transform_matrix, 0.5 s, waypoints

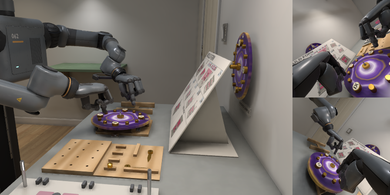R 490 -142 73, 32 33 -89, 61 64 46, 0, tips 23 44 81, 24 48 124, 6 44 75, -13 40 67. L 562 -2 68, 39 -31 -87, -69 53 -50, 0, tips 23 -44 81, 23 -47 124, 6 -44 75, -13 -40 67. Base. Camera 764 -876 313, -17 95 -25, 98 18 0
right matrix: -0.723 0.612 0.321 0.490 0.691 0.642 0.331 -0.142 -0.004 0.461 -0.887 0.073; gripper: 0.000; thumb: 0.023 0.044 0.081; index: 0.024 0.048 0.124; middle: 0.006 0.044 0.075; ring: -0.013 0.040 0.067
left matrix: -0.611 -0.691 0.387 0.562 -0.792 0.526 -0.310 -0.002 0.011 -0.496 -0.868 0.068; gripper: 0.000; thumb: 0.023 -0.044 0.081; index: 0.023 -0.047 0.124; middle: 0.006 -0.044 0.075; ring: -0.013 -0.040 0.067
base: 0.000 0.000 0.000

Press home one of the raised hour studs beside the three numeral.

right matrix: -0.691 0.614 0.381 0.497 0.723 0.591 0.358 -0.154 -0.005 0.523 -0.852 0.063; index: 0.023 0.046 0.124
left matrix: -0.606 -0.685 0.405 0.561 -0.796 0.519 -0.313 -0.001 0.005 -0.512 -0.859 0.060; index: 0.023 -0.046 0.124
